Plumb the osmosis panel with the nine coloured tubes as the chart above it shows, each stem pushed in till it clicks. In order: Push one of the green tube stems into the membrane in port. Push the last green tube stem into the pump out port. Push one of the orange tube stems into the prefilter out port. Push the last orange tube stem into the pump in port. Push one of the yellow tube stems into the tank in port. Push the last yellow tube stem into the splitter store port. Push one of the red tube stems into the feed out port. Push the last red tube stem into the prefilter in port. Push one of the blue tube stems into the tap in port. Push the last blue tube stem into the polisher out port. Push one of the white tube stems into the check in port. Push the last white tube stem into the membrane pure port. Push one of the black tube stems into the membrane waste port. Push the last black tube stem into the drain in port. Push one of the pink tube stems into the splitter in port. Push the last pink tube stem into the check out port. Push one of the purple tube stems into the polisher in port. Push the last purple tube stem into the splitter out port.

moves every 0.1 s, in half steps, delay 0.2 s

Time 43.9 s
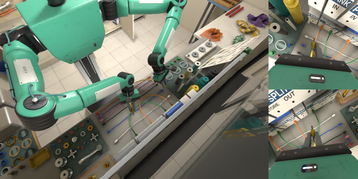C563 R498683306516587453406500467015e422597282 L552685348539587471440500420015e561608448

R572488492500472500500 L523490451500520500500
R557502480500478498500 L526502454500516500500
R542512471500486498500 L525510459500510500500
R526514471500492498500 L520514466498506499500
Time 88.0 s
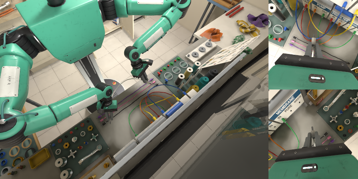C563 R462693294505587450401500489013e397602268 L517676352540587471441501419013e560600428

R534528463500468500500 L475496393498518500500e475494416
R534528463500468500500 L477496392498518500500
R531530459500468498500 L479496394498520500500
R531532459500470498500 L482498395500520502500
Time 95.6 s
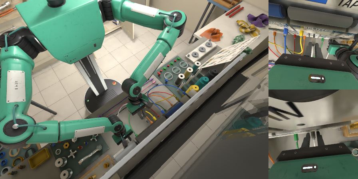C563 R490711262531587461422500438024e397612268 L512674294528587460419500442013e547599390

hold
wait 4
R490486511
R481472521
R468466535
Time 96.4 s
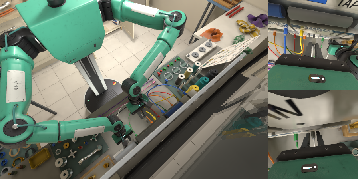C563 R489711262531587461422500438024e397612268 L512674294528587460419500442013e547599390

R454466547
R438472557 L494498500
R427476564 L488500495
R422484565 L474502486
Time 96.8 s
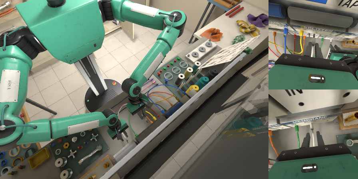C563 R482704270531587461422500438024e392608266 L512674294528587460419500442013e547599390

R419490562 L459504477e476500463
R414494561 L447506468
R414496559 L439508464
R411498557e459502494 L435510463
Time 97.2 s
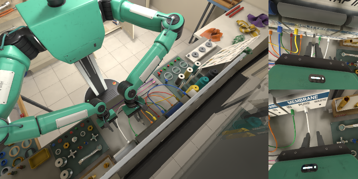C563 R465701283532586461422500438024e382606264 L505675290528587460419500442013e544599385

R415498556 L437508462
R426496552 L436508460
R440498542500500502500 L438512460
R461498526 L451518461
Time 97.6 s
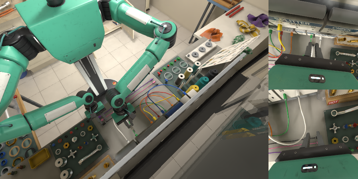C563 R447701295532586461422500438024e373607263 L492677281529587461419500442013e535601373

R481498515e484516500 L469522467
R494498508e484518500 L488524476498502500500
Re496506501 L500520485
L505510495
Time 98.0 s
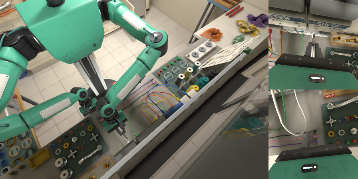C563 R440701300531587461422500437024e368610262 L482681273529587461419501442013e525605364

hold
hold
hold
hold
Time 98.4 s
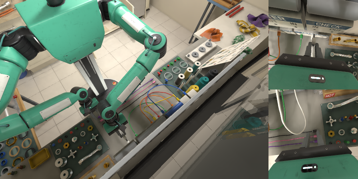C563 R440701300531587461422500437024e367611262 L483684271528587460418500443013e524607363

hold
hold
hold
hold
hold
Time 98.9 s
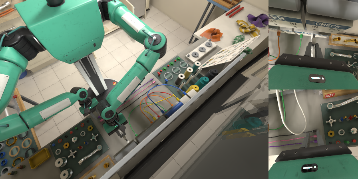C563 R440701300531587461422500437024e367611262 L483684271528587460418500443013e524607363

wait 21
L506494499
L511490493
L513492493500500502500
L511496493
L510498491500500500500
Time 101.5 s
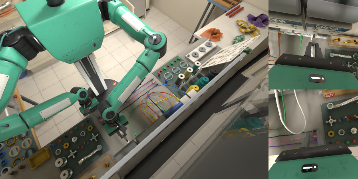C563 R440701300531587461422500437024e367611262 L484683270528587460418500443013e524607363

L510498489
L507498494
hold
hold
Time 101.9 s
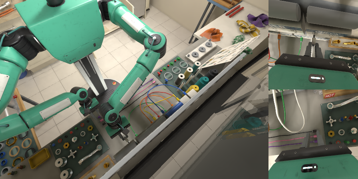C563 R440701300531587461422500437024e367611262 L486683268528588460418500443013e523607362

L507498494
L513498486
L518498481
L518498481
L516498482
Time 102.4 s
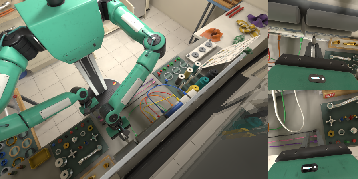C563 R440701300531587461422500437024e367611262 L487683267528588461418500443013e523607362

L512498489
L507498494
L502498500
hold
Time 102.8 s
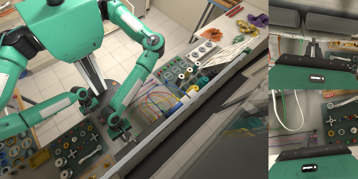C563 R440701301531587461422500437024e367611262 L488683265527588462418500443013e522608362

L502496501
hold
hold
L502496500498500499511
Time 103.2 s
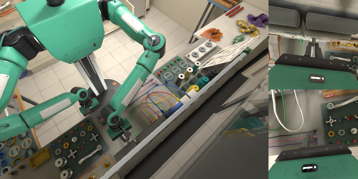C563 R440701300531587461422500437024e367611262 L488683265527588461418500443013e522607362

hold
hold
hold
L499498504
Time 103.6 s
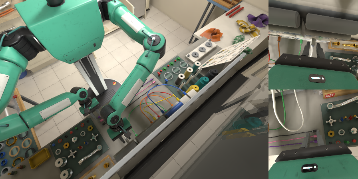C563 R440701300531587461422500437024e367611262 L488682265528588460418500443024e522607362

hold
hold
hold
R500500502 L493484514
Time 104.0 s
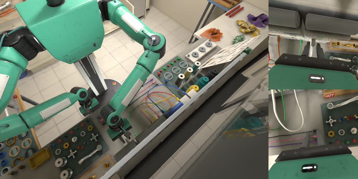C563 R440701300531587461422500437024e367611262 L488682265528587460418500443024e522607362

L485468524
R498502500500504500500 L475454539500498500500
R498504500500506500500 L471452555500494500500
R500504498500512500500 L481460571500488500500
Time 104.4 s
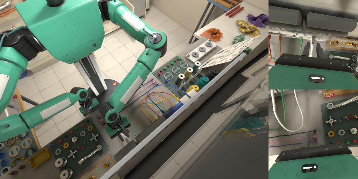C563 R440701300531587461422500438024e367611262 L486679268528587460418500442024e523605363

R500504498500518500500 L498474581500482500500
R502504500500524500500 L524494589502476500500
R504502499498528500500 L546508594502472500500
R504500501498530500500 L557516597500470500500
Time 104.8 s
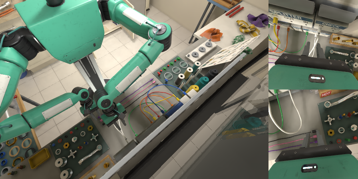C563 R439702299527587459416500446024e368613263 L483671283532587463424500435024e528599367

R502500501500530500500 L560518598500470500500
R502500500500532500500 L557518597500470500500
R502500500500532500500 L557516595502470500500
R502500501500530500500 L557518597501470498500
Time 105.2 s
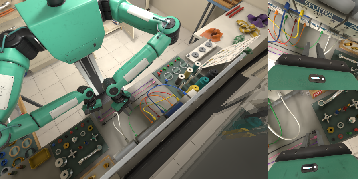C563 R440703298517587454406500466024e373617263 L495675303539587470440500420024e538599378

R502500501500530500500 L557518597500470498500
R500500502498532500500 L557516595500470500500
R500500500498532500500 L557516597502470500500
R500502502500530500500 L555518595502470500500
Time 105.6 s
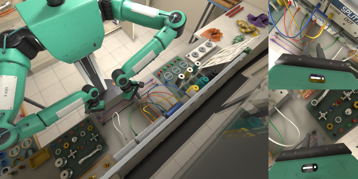C563 R441703298506587451401500489024e378621264 L508679323545587479459500409024e547601391

R502502500500530498500 L555518595500470500500
R500500502500530500500 L555516595500470500500
R500500502500530500500 L553516596500470498500
R500500502500530500500 L553516594500470498500
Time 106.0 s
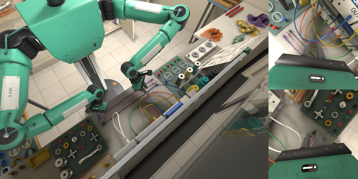C563 R441704298494587451401500512024e381625265 L520683343548587490480500402024e555603407

R500502500500532500500 L553518594502470500500
R500502500500532500500 L550522591502470500500
R500502500498532500500 L545530581500470500500
R500502498498534500500e516506504 L536544569500468500500e503518553
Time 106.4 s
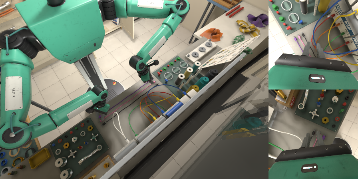C563 R442704298483587454406500535024e384628267 L532687363549587501502500400024e560606427

R499506496500534500500e517494502 L530560561500466498500
R498508492500536500500e516486500 L523570550500466498500
R498512492500536500500e513498503 L519576541500466500500
R499524494500534500500 L515584527500466500500
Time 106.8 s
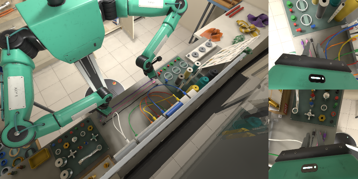C563 R442705297472587459418500557024e387629268 L540698377548587513526500403024e561610440

R499542496500530500500 L514586513500470500500
R500558498500524498500 L516580496500478500500
R498566499500516498500 L515568486500484500500
R496560501500508500500 L511548485
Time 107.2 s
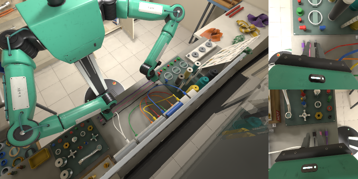C563 R442712296462586467434500575024e389632269 L544716382544587524547500412024e560619439

R498544500500504500500 L507528486500496498500
R498522500 L502512493
L500502498
hold
